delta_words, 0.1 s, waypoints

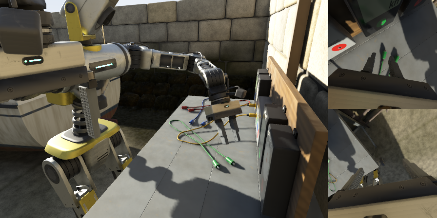R -148 130 222, 0 100 0, -66 0 -75, 110. L 205 344 592, 20 87 -45, -92 0 -40, 36. Base. Camera 422, -2 36 93, 100 4 0

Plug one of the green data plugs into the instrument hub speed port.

R away 1 tipaway 0 L left 7 down 12 near 13 cw 1 B499500500
